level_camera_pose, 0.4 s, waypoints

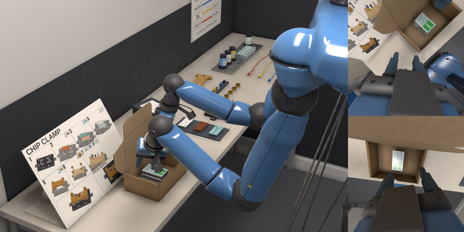R -49 994 1629, -19 98 3, 19 1 98, 72. L -101 969 1424, -25 87 43, 97 23 9, 40. Base. Camera 1160, 0 48 87, 100 1 0
R488749657481598503519501598072 L475742606475587543597523509040 B500500500

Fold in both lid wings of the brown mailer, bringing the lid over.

R494731673471595492466497594072 L452735615500588548593518468040
